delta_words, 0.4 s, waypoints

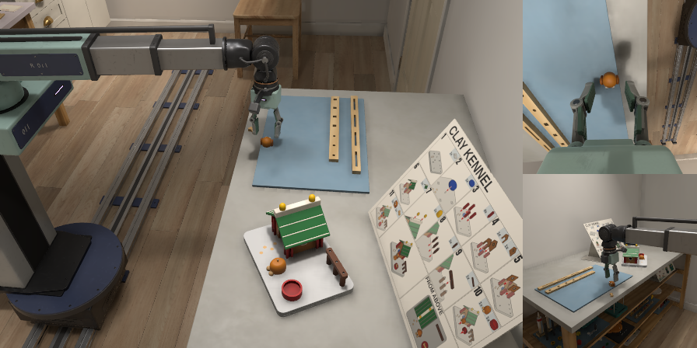R -15 770 1065, -2 100 -7, -96 0 28, 50. Camera 826, -3 66 75, 100 4 0

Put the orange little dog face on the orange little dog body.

R down 30 near 2
